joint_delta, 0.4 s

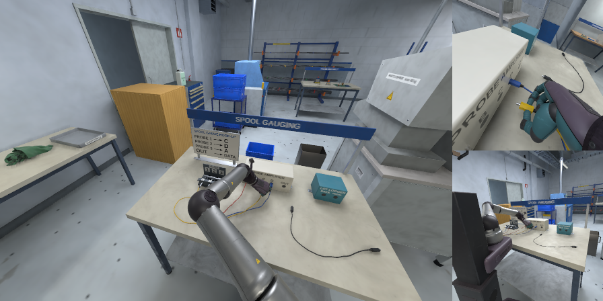R joints -38 76 -66 74 26 57 108, 650 -87 39, 28 -11 -95, -37 -93 0, 2, tips 18 35 105, 18 58 107, 7 46 63, -10 42 56, -22 42 51. Torso joints 720. Base. Camera 32 152 745, 83 -3 -55, -3 -100 0

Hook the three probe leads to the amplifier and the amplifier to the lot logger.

R530514501448499523510498t503520487i505478485m500500500r500499501l500500500 B500500500
